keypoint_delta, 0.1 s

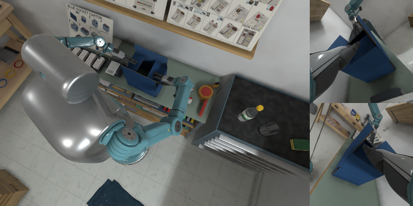R 57 1049 509, -13 99 11, -77 -17 62, 31, tips 55 104 74, 27 143 96, 1 156 98. L -234 1049 689, 17 98 -5, -95 18 24, 29, tips 55 -104 74, 27 -143 97, 6 -152 104. Base. Camera 2072, -1 94 34, 100 1 0

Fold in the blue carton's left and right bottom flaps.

R495522493491499508498497501i500500501m505498502 L502522506503500499511496497t500500500m498497494 B500500500
